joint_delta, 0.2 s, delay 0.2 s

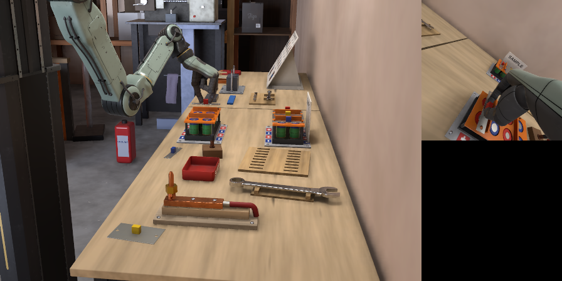R joints -85 24 102 -36 -107 53, 236 552 116, 1 1 -100, 96 27 1, 4, tips 19 39 148, 21 71 150, 8 54 76, -14 52 67. Torso joints 664. Base. Camera 916 -1054 513, -36 88 -31, 92 38 0

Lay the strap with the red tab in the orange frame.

R499500494499498506496t501513497i502487496m500499501r500500500 B500500500
